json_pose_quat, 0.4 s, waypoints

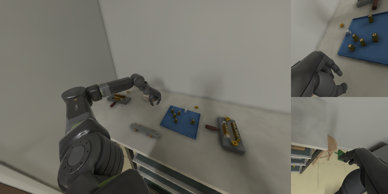R 319 -388 241, 0 0 -100, 100 0 0, 96, tips 15 -12 123, 21 106 124, 4 106 125, -13 107 122, -28 104 102. L 415 490 74, -1 0 -100, -96 28 1, 9, tips 15 -30 124, 15 -64 126, 6 -44 74, -10 -40 66, -22 -39 59. Base. Head 56 32. Camera 81 74 505, 44 70 -57, 82 -57 -6
{"right": {"position": [0.319, -0.388, 0.241], "rotation": [0.000, 0.706, 0.708, 0.000], "gripper": 0.096, "thumb": [0.015, -0.012, 0.123], "index": [0.021, 0.106, 0.124], "middle": [0.004, 0.106, 0.125], "ring": [-0.013, 0.107, 0.122], "little": [-0.028, 0.104, 0.102]}, "left": {"position": [0.415, 0.490, 0.074], "rotation": [0.001, 0.599, -0.800, -0.003], "gripper": 0.009, "thumb": [0.015, -0.030, 0.124], "index": [0.015, -0.064, 0.126], "middle": [0.006, -0.044, 0.074], "ring": [-0.010, -0.040, 0.066], "little": [-0.022, -0.039, 0.059]}, "base": [0.000, 0.000, 0.000], "head": [0.969, 0.561]}

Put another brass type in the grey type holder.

{"right": {"position": [0.320, -0.388, 0.241]}, "left": {"position": [0.480, 0.374, 0.065], "rotation": [0.000, 0.467, -0.884, 0.001], "little": [-0.021, -0.039, 0.059]}}
